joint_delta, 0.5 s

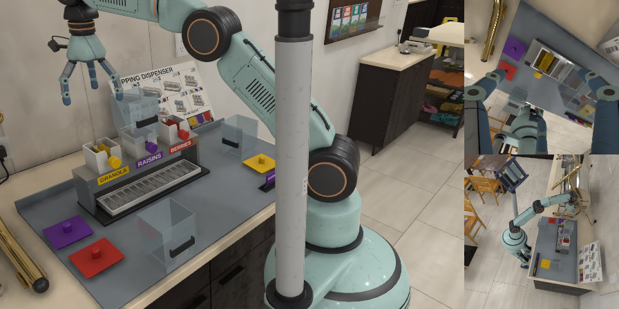R joints -23 37 43 -2 96 113, 557 233 367, 0 0 -100, 1 -100 0, 126, tips 0 -71 147, 62 35 147, -62 36 147. Torso joints 310. Base. Camera -338 643 698, 61 -63 -49, -72 -70 1

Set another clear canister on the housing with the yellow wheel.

R474374732498395530515t500492500i506504500m494504500 B500500500
